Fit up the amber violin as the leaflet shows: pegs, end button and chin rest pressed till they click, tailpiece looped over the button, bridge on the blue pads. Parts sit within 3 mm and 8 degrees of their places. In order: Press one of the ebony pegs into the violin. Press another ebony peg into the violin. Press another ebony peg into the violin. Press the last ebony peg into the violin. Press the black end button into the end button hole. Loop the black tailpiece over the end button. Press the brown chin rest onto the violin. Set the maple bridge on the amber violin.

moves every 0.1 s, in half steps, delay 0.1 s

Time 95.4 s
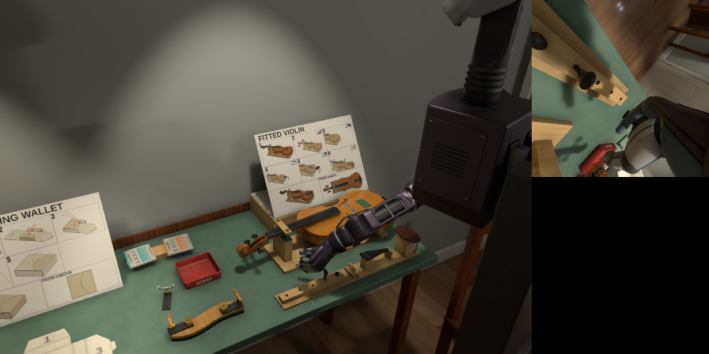C529 R527702490425541553467545417016t512519605i513559606m506537562r492534556l482533550e625648508

R551498492456520512500
R553498493456522512500
R553498493454524511500
R551500492454522513500
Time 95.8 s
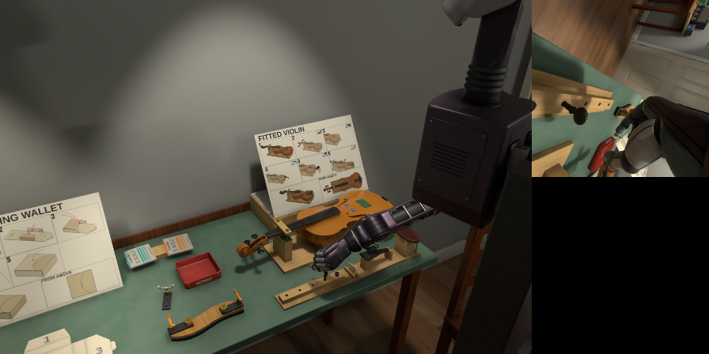C529 R539702489430552549449512415016t512519605i513559606m506537562r492534556l482533550e640649503

R543506494459520511500
R532512498469516509500
R515522501479510505500
R501532503489506504500
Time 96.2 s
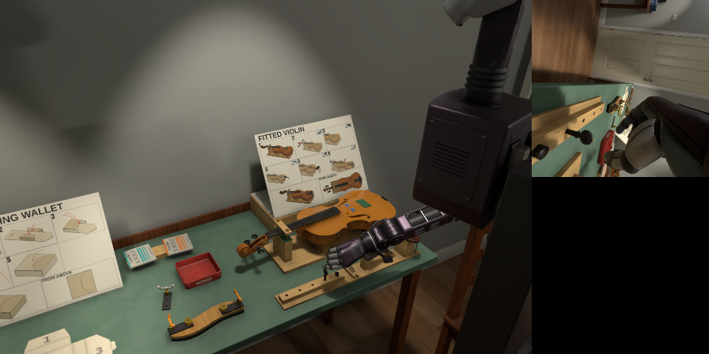C529 R546703488432559543440490420016t512519605i513559606m506537562r492534556l482533550e648650497

R490536506
R488536505
R488528505
R493520501
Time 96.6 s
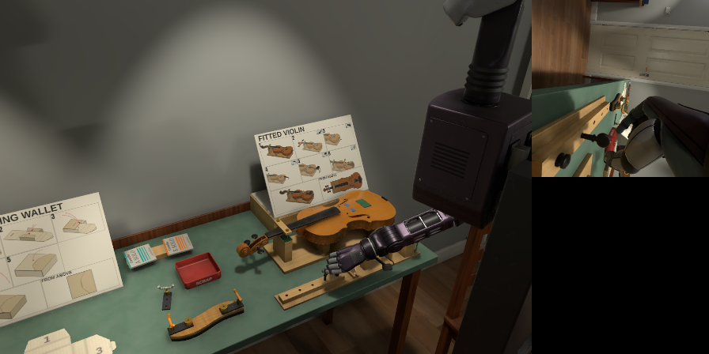C529 R545710489432559543439487422016t512519605i513559606m506537562r492534556l482533550e644652495

R496510500
hold
hold
hold
hold
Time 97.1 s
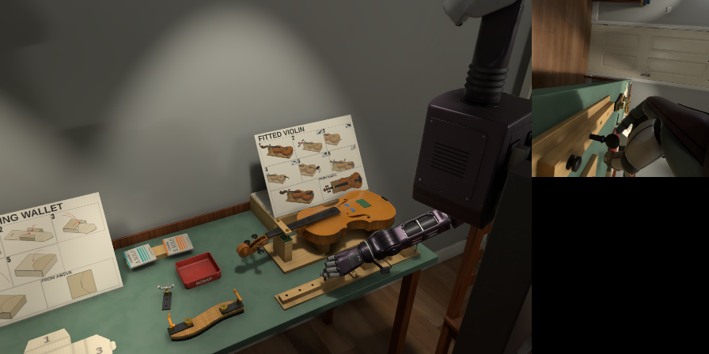C529 R544712489432559543439487422016t512519605i513559606m506537562r492534556l482533550e643652495

hold
R497500501
hold
R497500501
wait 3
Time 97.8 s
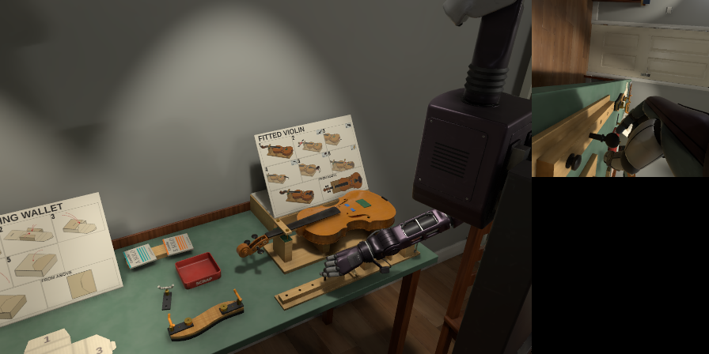C529 R544712490432559543439487422016t512519605i513559606m506537562r492534556l482533550e643652495

R499502497498500499500t501505500i500494500
R499504497497500501500
Rt500505500i500493500
Rt500504500i500493500
Rt500504500i501493500
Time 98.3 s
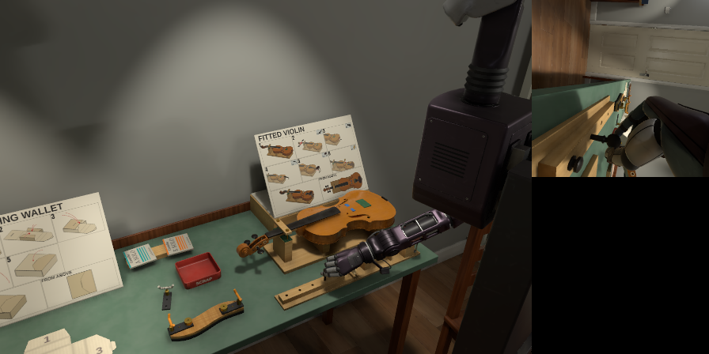C529 R544713489431559542439486422006t513525605i513551606m506537562r492534556l482533550e643652495

Rt500504500i501493500
Rt500505500i501493499
Rt500505500
Rt500502500
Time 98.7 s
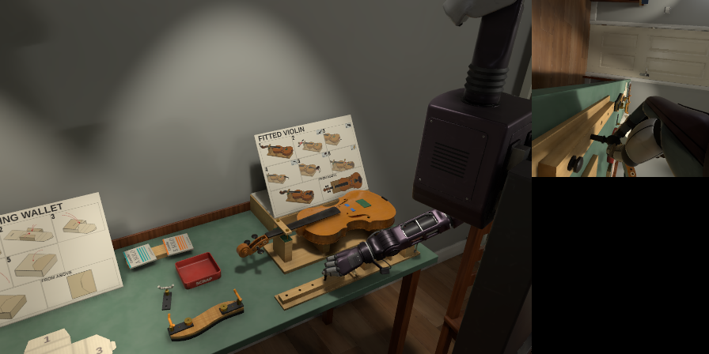C529 R544713489431559542439486422000t513528605i514545606m506537562r492534556l482533550e643652495

Rt501505498i501494498m500500499r500500499
Rt501507497i501492497m500500497r500500497l501500498
Rt501508497
Rm500500497
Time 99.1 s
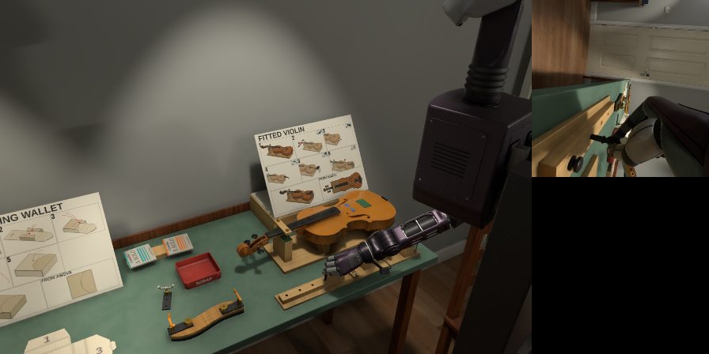C529 R544713489431559542439486422000t513529604i514544605m506537560r492534553l482533548e643652495

Ri501493498m500500497r500500498l500500498
Rr500500498
R498498499
R498496499m500500498r500501498l500501499
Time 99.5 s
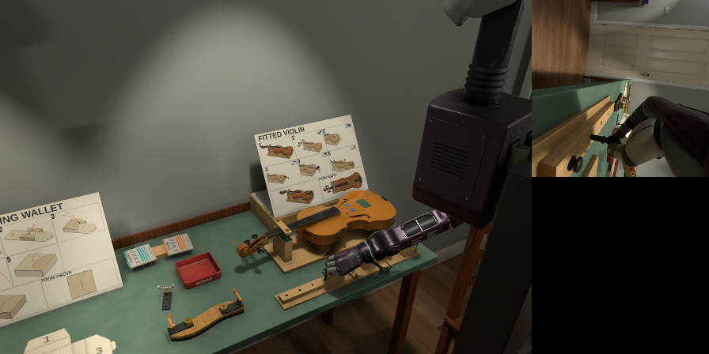C529 R544713489431559542439486422000t513529604i514544606m506537557r492533551l482533547e643652495

R498490499
R499482497
R497472496
R496464498503500499500
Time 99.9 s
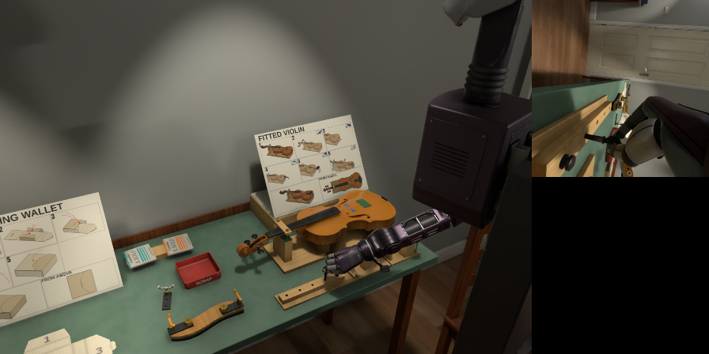C529 R544708489432559542439486422000t513529604i514544606m506537555r492534550l482534546e644651496

R490462502508496497500
R481466502517492497500
R470476503528488494500
R459490502536484491500
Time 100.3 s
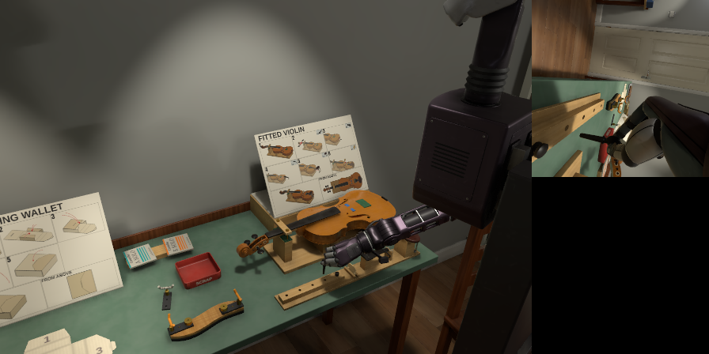C529 R541703490431556545443496418000t513529604i514544606m506537555r492534550l482534546e643650501

R452500503544480488500
R449504504546476487500
R449506504548476488500
R449506504548476488500
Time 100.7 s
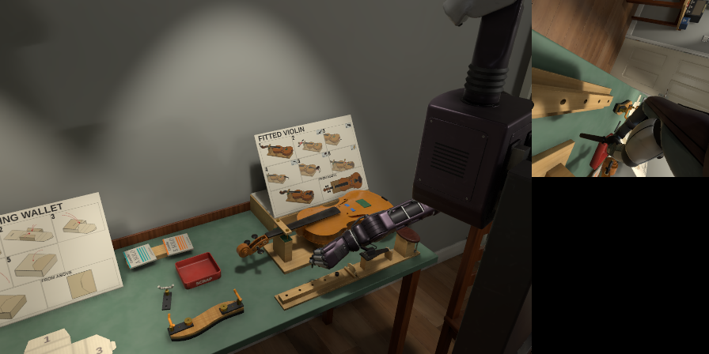C529 R531703491427546551456526414000t513529604i514544606m506537555r492534550l482534546e630649507

R452506503548478488500
R451506505547478485500
R452506503548476488500
R455504505547476490500
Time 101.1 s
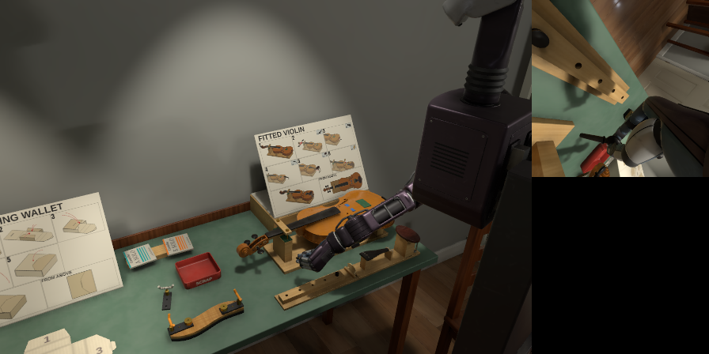C529 R520704492421533552475561424000t513529604i514544606m506537555r492534550l482534546e615646510

R463502506544474493500
R469500509543472494500
R473498509545468495500
R478498509544468497500
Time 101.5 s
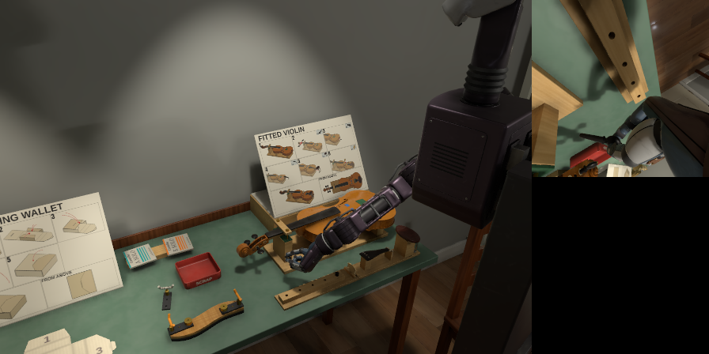C529 R514703494412521544491582444000t513529604i514544606m506537555r492534550l482534546e605642512

R478498509543466499500
R479498510541466498500
R478496509541468498500
R477498511541470498500
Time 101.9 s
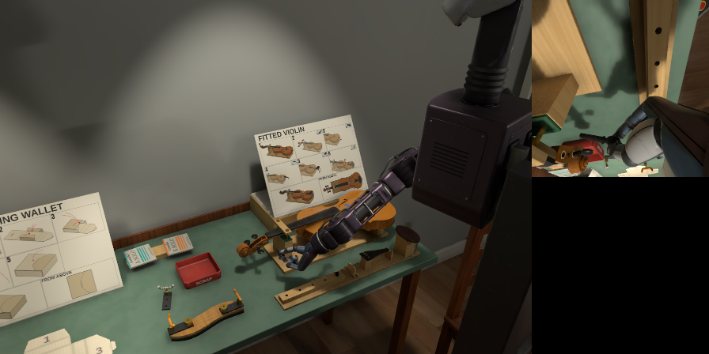C529 R510702495405512529501594465000t513529604i514544606m506537555r492534550l482534546e599638513

R478500514537472498500
R480500514528476498500
R487500513519484498500
R491502509
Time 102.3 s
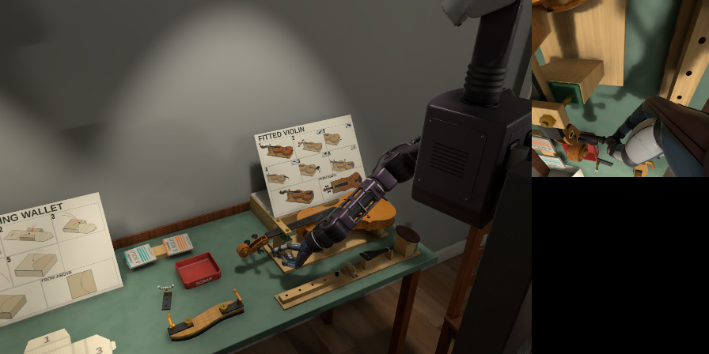C529 R506703498402508515506599486000t513529604i514544606m506537555r492534550l482534546e594634514

R495502506504498500500
hold
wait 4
R501498498
hold
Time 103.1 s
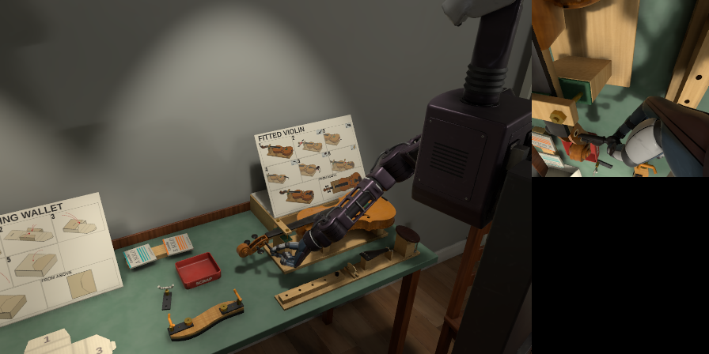C529 R505703499401508515506599488000t513529604i514544606m506537555r492534550l482534546e593634514

hold
R501500498
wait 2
R499500497501502498500
R497502496503504499500
R496502498503506499500
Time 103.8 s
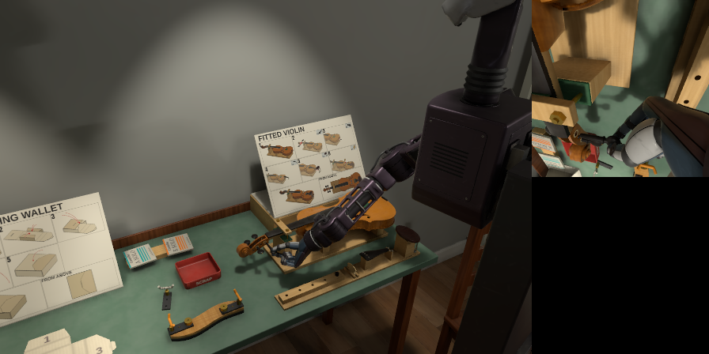C529 R505703499402508516506599489000t513529604i514544606m506537555r492534550l482534546e593634514

R496502500503506499500
hold
R497500501
hold
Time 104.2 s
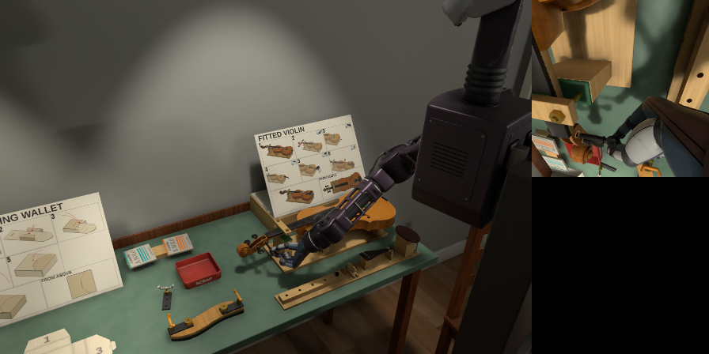C529 R505703499402509519507599489000t513529604i514544606m506537555r492534550l482534546e592635513

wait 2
R498498499
R497498501501500498500
R496498503
R496498504
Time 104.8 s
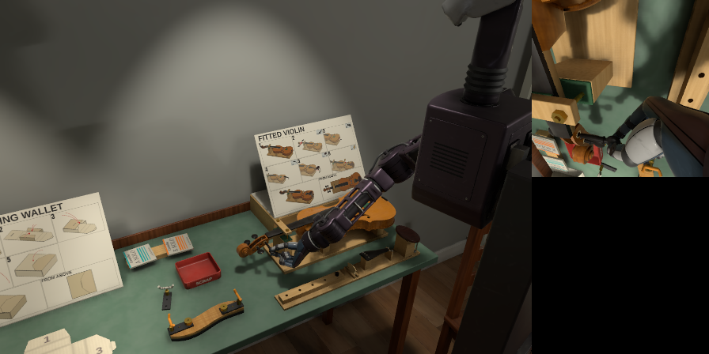C529 R504703500402509519507599490000t513529604i514544606m506537555r492534550l482534546e592634513

R496500504
R496500503
R499500502
hold
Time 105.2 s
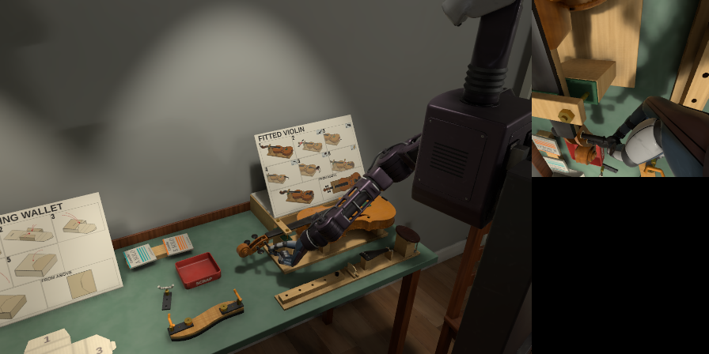C529 R503703501402509519507599490000t513529604i514544606m506537555r492534550l482534546e591634513

hold
hold
R498498499t502515495i503484494m500500501r500501500
R496498503t504526489i506474486l500500499
R496498504t505534481i507467478m500501499r500501499
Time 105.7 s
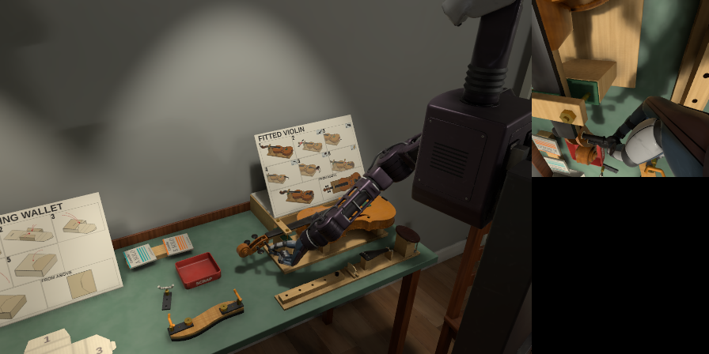C529 R503703501402509519507599490000t513529604i514543605m506537556r492535550l482534546e591633513

R496498507r500501498l500501498
R496496507t505535481i507468479m500500498
R495496511t506533481m500500498r500501498
R493496514t506533482i508466478l500500499
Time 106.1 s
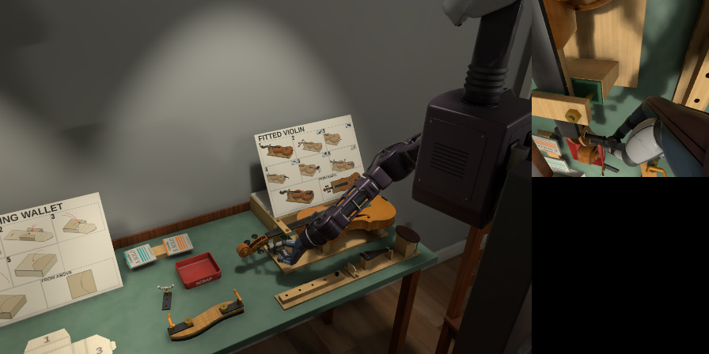C529 R503702502402509519507599489000t512531604i514543606m506537554r492536548l482535544e591633513

R491498518
R491498522
R494498521
R493498528
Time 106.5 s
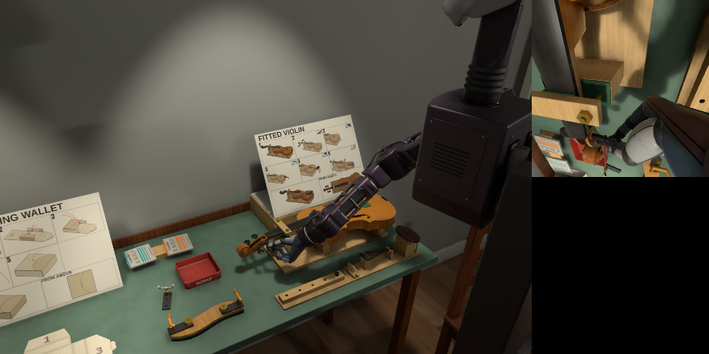C529 R502702504402509518508599489000t511532604i514544606m506538553r492536547l481535543e590632514

R491498531
R489498530
R489498528t510530483
hold
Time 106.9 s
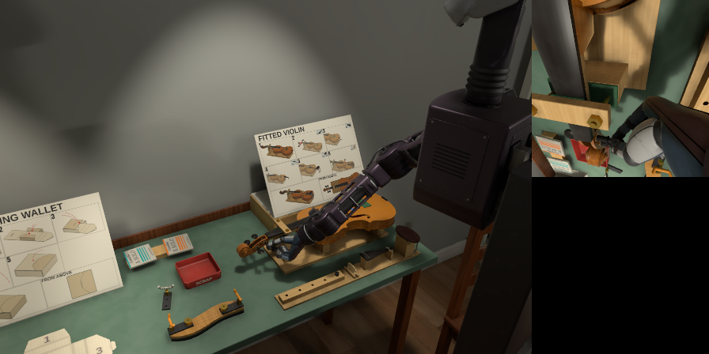C529 R501702507402510518508599489000t508533603i514545606m506538553r492536547l481535543e590632514

hold
hold
R496496513
R496498507t512530483
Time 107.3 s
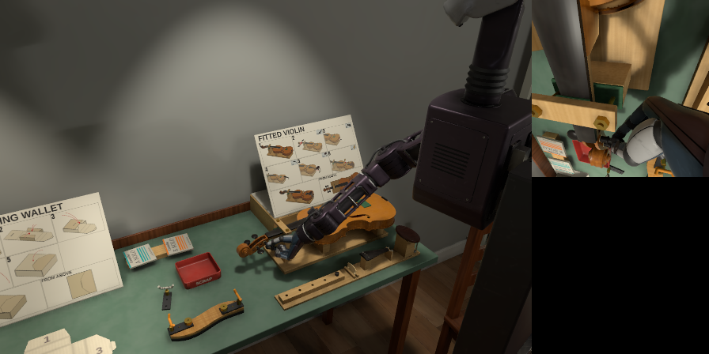C529 R501702507402510518508599489000t509533603i514545606m506538553r492536547l481535543e590632514

R498498499
R499498493
R499498488
hold
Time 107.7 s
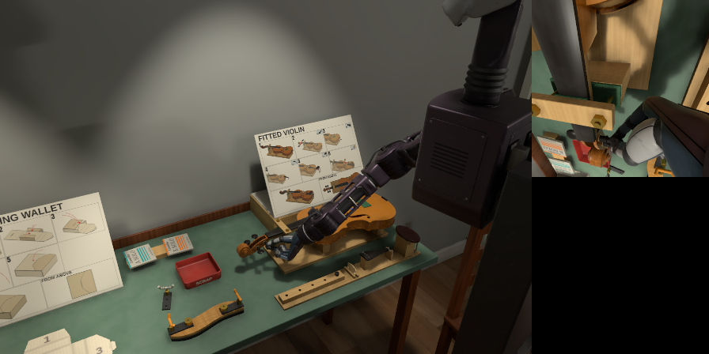C529 R501702506402509519508599489000t511532603i514545606m506538553r492536547l481535543e590632514

hold
hold
Rt505516493i504480491
R502498492t499500500i499500500
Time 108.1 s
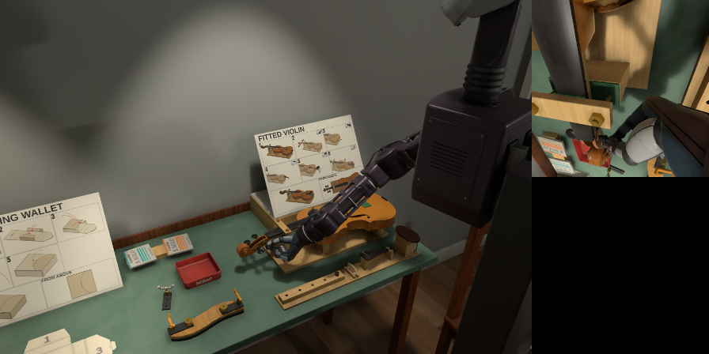C529 R501702506402509519507599490000t512532604i514545606m506538553r492536547l481535543e590632513

R504498493t500498500i500502500
Rt500496500i500504500
Rt500490500i499512499m500499502r500500501l500500501
Rt501488500i499517498m500500505r500500503l500499503
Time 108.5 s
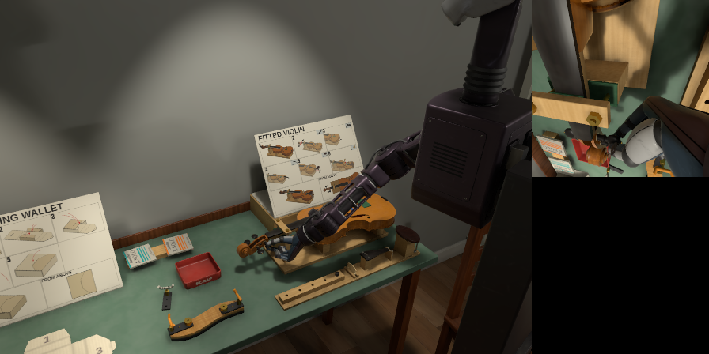C529 R501702505402509519507599490004t511527604i513549607m506537553r492536547l481535543e590632513

Rt501494500i499514497m500499506r500498505
Ri500504499m500500503r500499503l501499504
Ri500497500m500500504r500498504
Rt500501501m500500504l500500502
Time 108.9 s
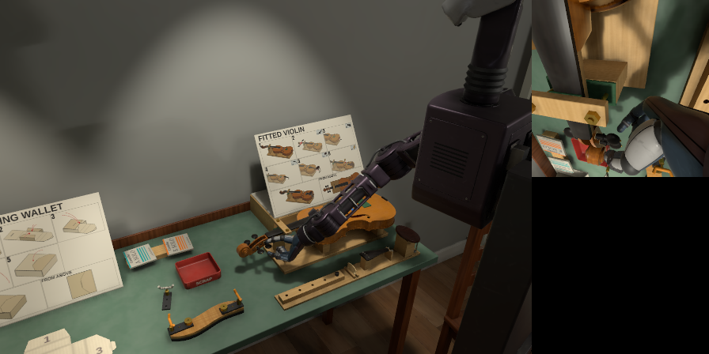C529 R501702505402509519507599490016t512521604i513561605m506537558r492535552l482533547e590632513

Rr500499503l500500501
Rl500500501
Rl500500501
hold
R504498496r500500501l501499501
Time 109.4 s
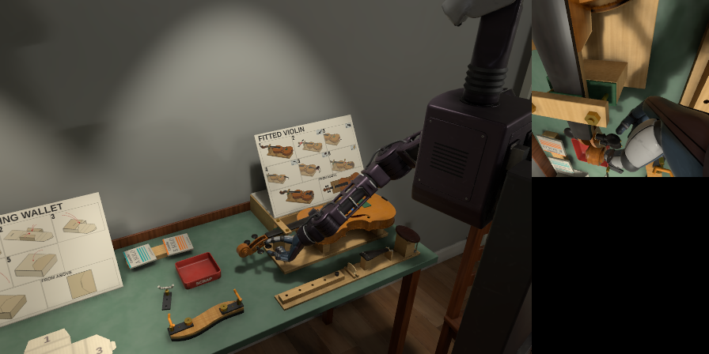C529 R501702505402509519507599490013t512521605i513558605m506536562r492534555l482533549e590632513

R515494492
R527490486
R540488482497502501500
R545488477491506500500
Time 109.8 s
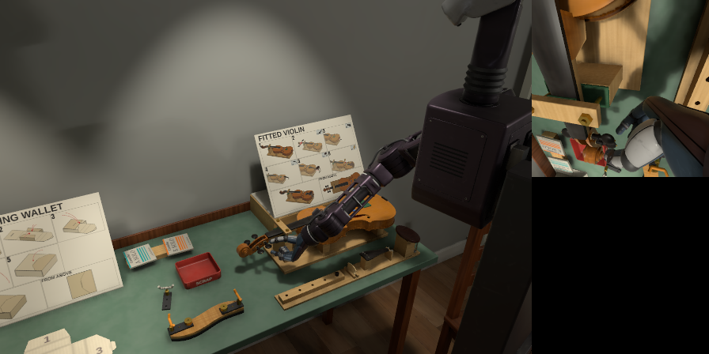C529 R506701503402509519507599489013t512521605i513558605m506536562r492534556l483532550e594632517

R543490477481514502500
R535496475472520502500
R530502475465526503500
R527504473460530505500
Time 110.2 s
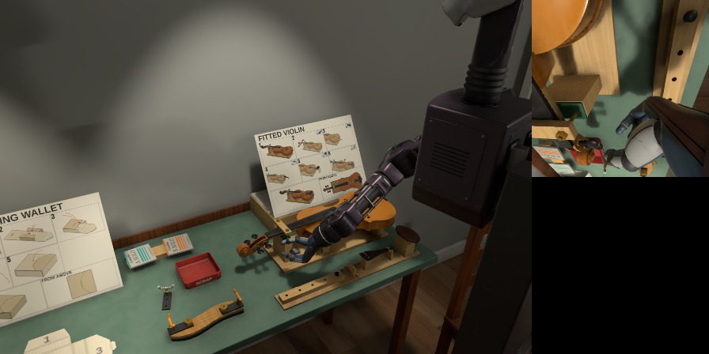C529 R514700499405513530504596471013t512521605i513558605m506536562r492534556l483532550e601635518

R525506472455532505500
R524506474456532503500
R524506474456530503500
R527506477457530506500
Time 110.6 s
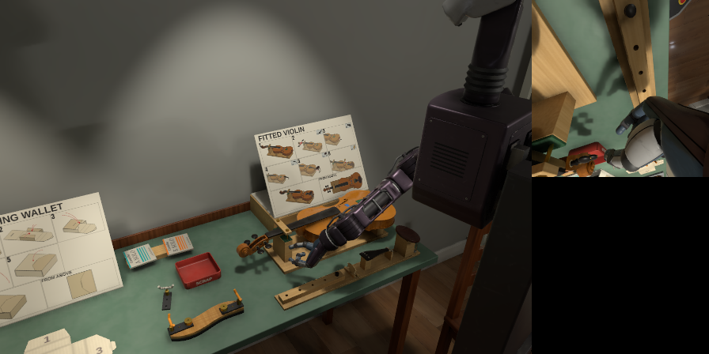C529 R520702494414524546491580441013t512521605i513558605m506536562r492534556l483532550e609640515

R530506479459532506500
R537506483457534510500
R546506487457536515500
R554506491458536517500
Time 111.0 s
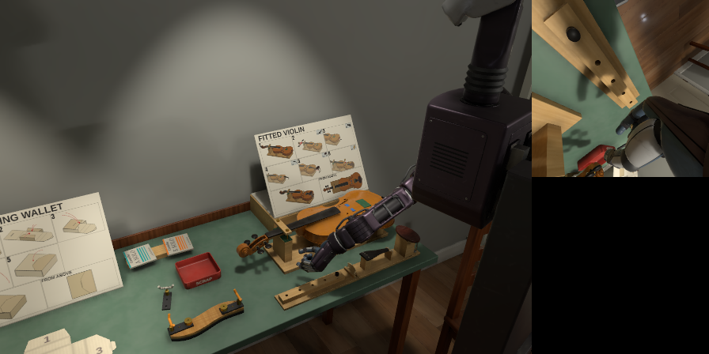C529 R529703492425533557469558425013t512521605i513558605m506536562r492534556l483532550e621646510

R555504492461536516500
R556506494463536517500
R557506497463536520500
R557506497463534520500
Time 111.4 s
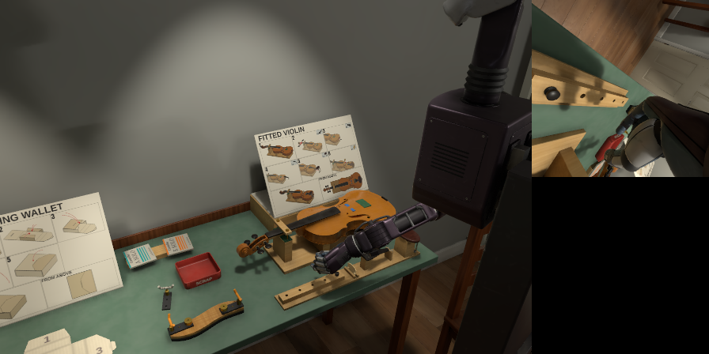C529 R541704491435541564444532423013t512521605i513558605m506536562r492534556l483532550e638652499

R557506497463536520500
R555508498464534518500
R552510499465534516500
R542514501471528514500
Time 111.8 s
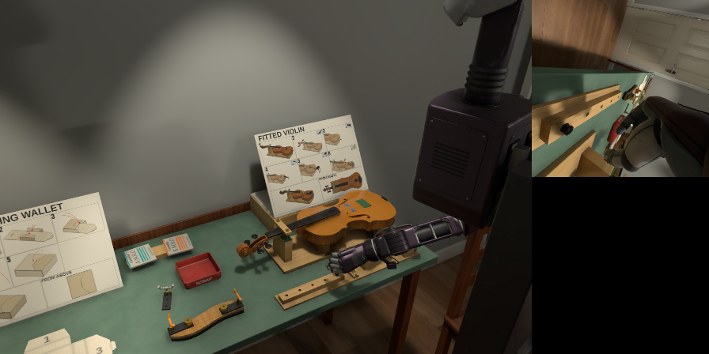C529 R552706491445551566425505434013t512521605i513558605m506536562r492534556l483532550e652653482

R530520503477524511500
R515530505486514506500
R502540510494508504500
R495544511
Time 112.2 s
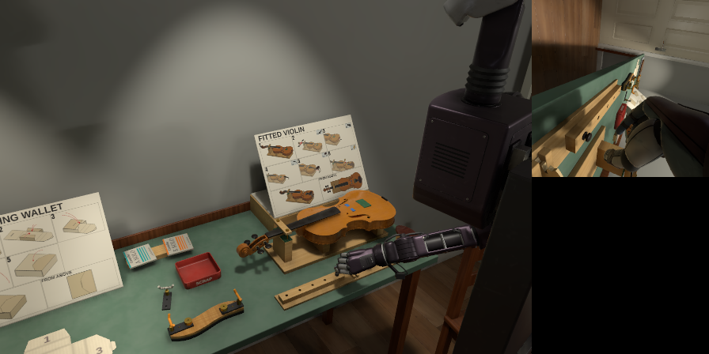C529 R555713493449554566420496441013t512521605i513558605m506536562r492534556l483532550e653654470

R490542511
R492532507
R493522505
R496512503
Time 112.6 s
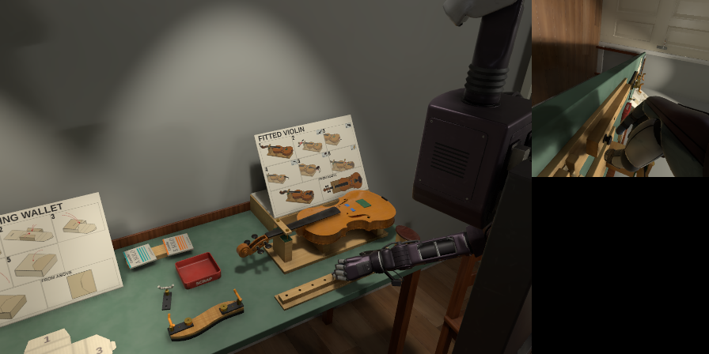C529 R554718494449554567419496441013t512521605i513558605m506536562r492534556l483532550e647656466

hold
R497502501
hold
hold
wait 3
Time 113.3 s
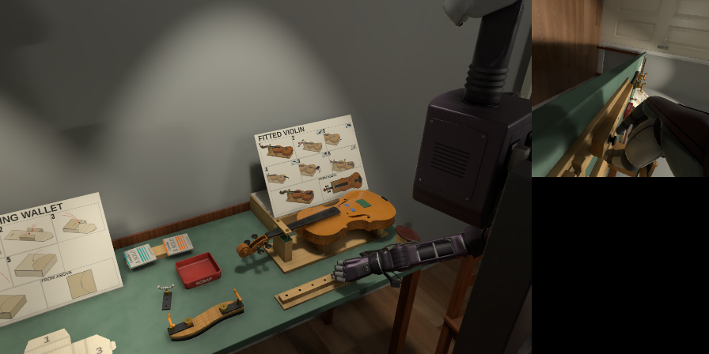C529 R554719495449554567419496441013t512521605i513558605m506536562r492534556l483532550e647656466

R496500500
hold
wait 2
R499502497t500506500i500497501
hold
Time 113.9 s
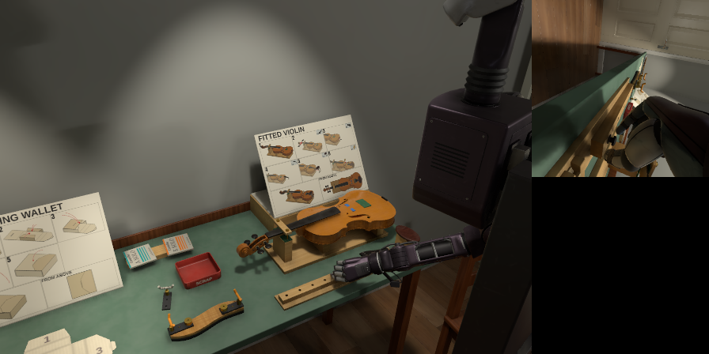C529 R554719494449554567419496441010t512524605i513557605m506536562r492534556l483532550e646656466

R499502497498502499500t500506499i500496500
Rt500506500i500494500
Rt500505500i500494500
Rt501500500i500494500
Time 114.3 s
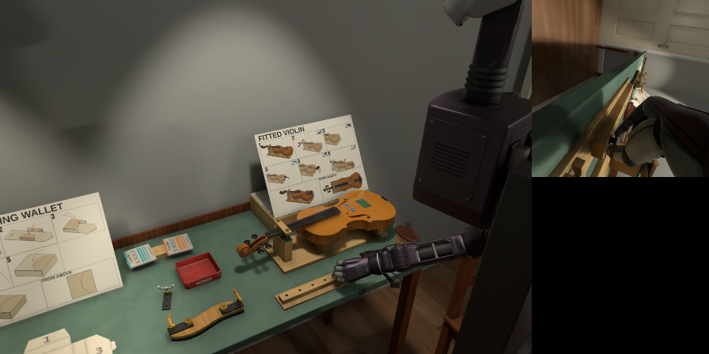C529 R554719494449555567419496442003t512528605i513552606m506537562r492534556l483532550e646656466

Rt501499500i501495500
Rt501507498i501494498m499500499r500500499
Rt500511497i501493497m500500497r500500497l500500498
hold
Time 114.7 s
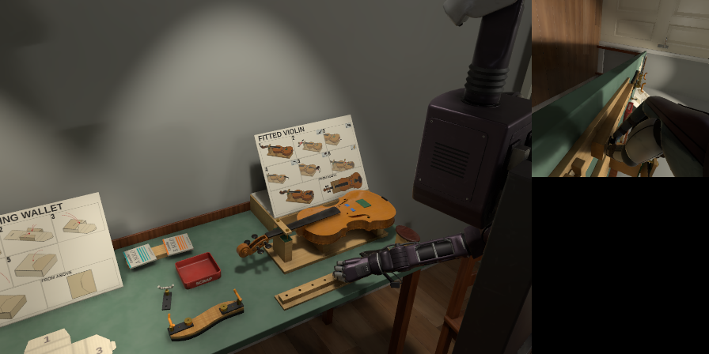C529 R554719494449555567419496442002t513528605i513549606m505537561r492534555l483532549e646656466

Rt500510497i501493498m500500497
Ri501492498m500500497r500500498l500500498
Rt501509498r500500498
Rm500500497r500500498l500500498
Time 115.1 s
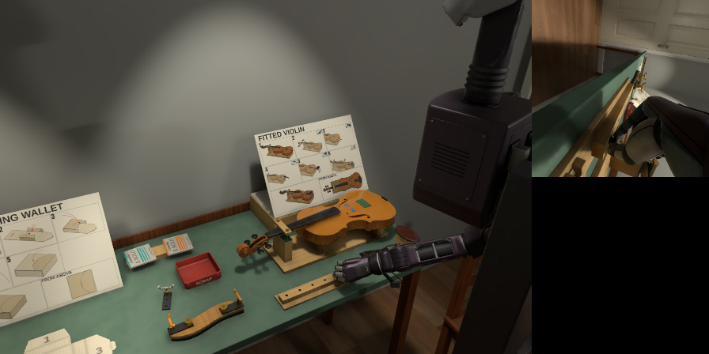C529 R554719494449555567419496442001t512529605i513550606m505537558r492534552l482533547e646656466

hold
R498498499m500500498r499501498l500501499
R498492499
R500484500
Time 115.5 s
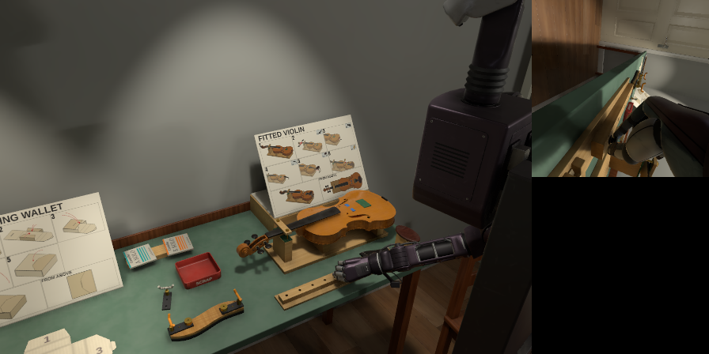C529 R554718494449555567419496442001t512530605i513550606m506537555r491534550l482533545e647656466

R500476500
R505466507495504502500r500501499l500501499
R514458518488510505500
R525452535479516507500
